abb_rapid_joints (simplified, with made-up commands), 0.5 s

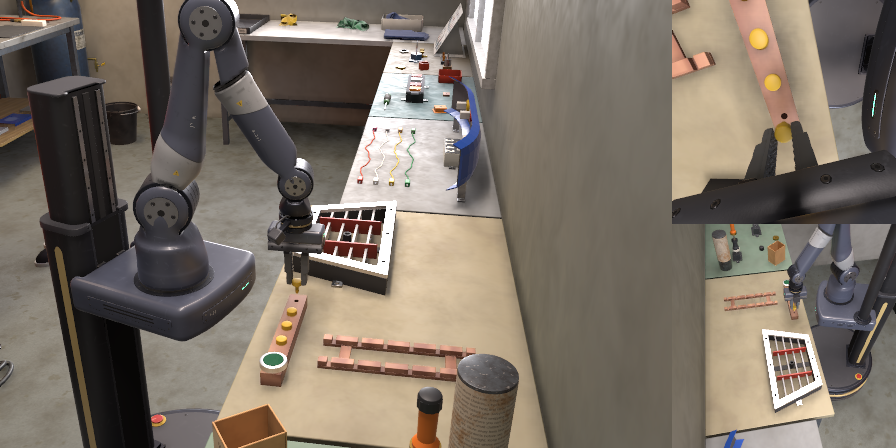R joints -26 21 127 0 31 -81, 289 114 865, 0 0 -100, -96 -29 0, 20. Torso joints 486. Camera 864 -978 1579, -37 82 -43, 91 42 2
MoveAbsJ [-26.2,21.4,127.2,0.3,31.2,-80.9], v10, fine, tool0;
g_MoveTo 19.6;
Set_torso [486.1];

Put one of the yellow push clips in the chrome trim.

MoveAbsJ [-40.7,20.9,115.8,0.2,43.1,-66.5], v200, fine, tool0;
g_MoveTo 0.0;
